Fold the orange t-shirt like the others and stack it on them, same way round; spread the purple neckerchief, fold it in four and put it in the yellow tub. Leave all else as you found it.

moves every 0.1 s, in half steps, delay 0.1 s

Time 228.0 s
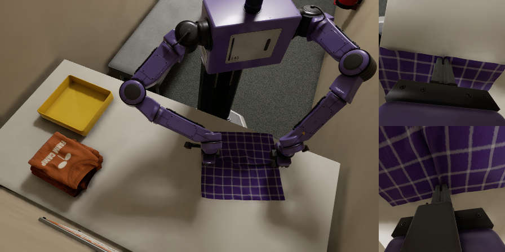C561 R523769355499600499498499400004e452687388 L600769353500600499498499400003e641655396

R500506500502500500500
hold
hold
R500508500
hold
hold
R500506500
hold
hold
R500508500
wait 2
R500506500
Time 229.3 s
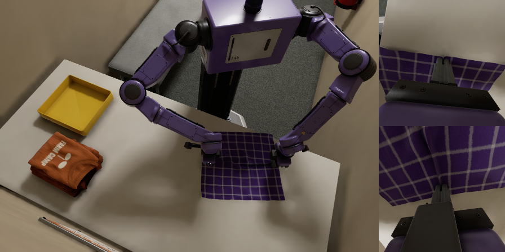C561 R523769354499600500498500400003e452687388 L600769353500600499498499400003e641655396

hold
hold
R500508500
hold
hold
R500506500
hold
hold
R500508500
hold
hold
R500506500
hold
hold
R500508500
hold
hold
R500506500
hold
hold
R500508500
hold
hold
R500506500
hold
hold
R500508500
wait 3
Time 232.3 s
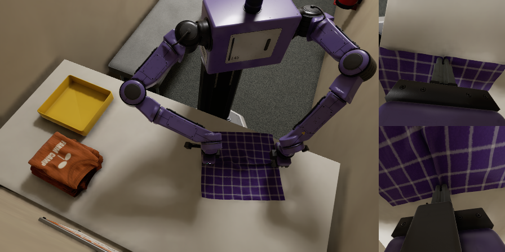C561 R523769354499600500498500400003e452686388 L600769353500600499498499400003e641655396

R500506500
hold
hold
R500508500
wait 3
R498496500 L502496500
R498484500 L502482500
R500468500500500500495 L502468500502500500495
R500456500 L500456500
R500450502 L500450504
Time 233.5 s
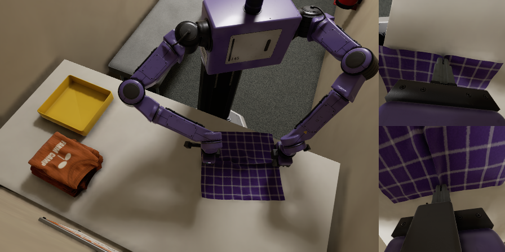C561 R523764354499600500498500400002e451684388 L600764353500600500498500400002e642652397

R500446500500500498500 L500446500500500502500
R498442498e486482508 L502442498498500502500
R498436496498502500500 L502438494498502500500
R498432496494502500500 L498432492496502500500
R496428492492502502500 L496428488494504500500e513462520
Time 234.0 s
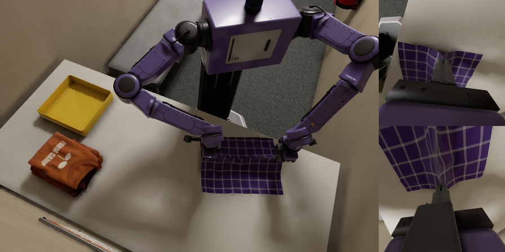C561 R523750354500600498497498400002e448679390 L600750352500600498497498400002e645642401

R494426488492502500500 L495426482492504500500e513464520
R494424486492504502500 L495424476492504500500
R493428482490506502500 L493426466490506502500
R491432478488508502500 L489430456488508502500
R489440472486512502500 L486440444486512502500
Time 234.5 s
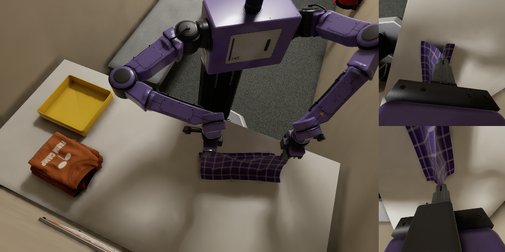C561 R521733350499600490493490401002e446672391 L599733345499600491493491401002e647635405

R487450470486514502500e496490504 L484450433484514502500
R487462470484516502500 L480462427484516502500
R487470470484516502500 L480470423484514504500
R487478470484516504500 L480478421484514504500
R487484468486514504500 L480486425484514504500e483532479
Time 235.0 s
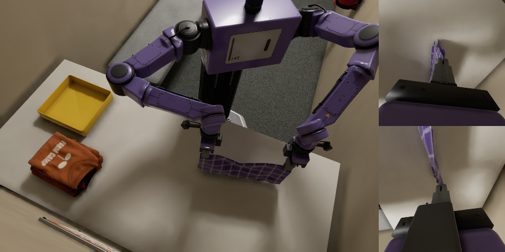C561 R518724344496598479483479404002e445670392 L595724330496598481483480403002e644636403

R487492468486514504500 L480492427484514504500e483536479
R489498470488514504500 L480498431486514504500e481538479
R491500472488512504500 L482502435488512504500e477538479
R491502474490512504500 L482504441488512504500
R493504476490510502500 L486506448488510502500
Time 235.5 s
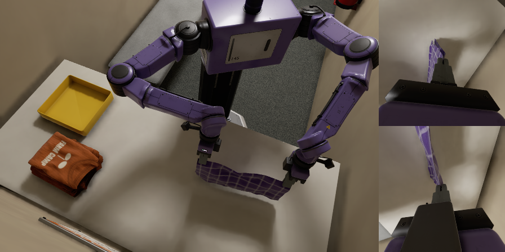C561 R515723336490595470472468409002e446670391 L590723313490595471472469409002e638646397

R495506478492510502500 L485506454490510502500
R495506480492508502500 L487506460492508502500
R496506484494508502500 L489508468494508502500
R498504490 L495504480
L496502492496502502500
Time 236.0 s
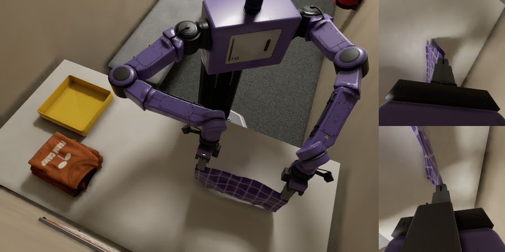C561 R514724332487593465467463413002e447671389 L587724304487593466467464413002e633652394

L500500498
hold
hold
hold
hold
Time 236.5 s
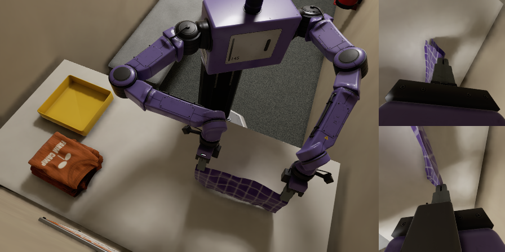C561 R514724332487593465467463413002e447671389 L587724304486593465467462413002e633652394

hold
hold
hold
hold
hold
